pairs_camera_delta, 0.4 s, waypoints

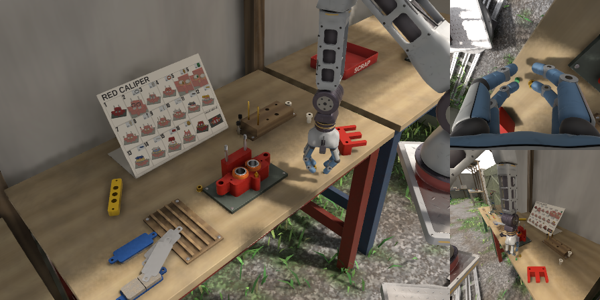R 303 50 1351, 4 80 60, -98 -9 18, 22, tips 18 -19 146, 18 19 147, -18 19 146, -18 -19 147. Base. Camera 1752, -5 -79 -61

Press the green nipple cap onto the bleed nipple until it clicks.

position x=+29 y=+4 z=+16 rotation rx=-0.5 ry=-17.5 rz=-13.9 grip=-1 thumb thumb_x=+0 thumb_y=+0 thumb_z=+0 index index_x=+0 index_y=+0 index_z=+0 middle middle_x=+0 middle_y=-1 middle_z=+0 ring ring_x=+0 ring_y=+0 ring_z=+0 | base forward=+0 left=+0 turn_left=+0.0
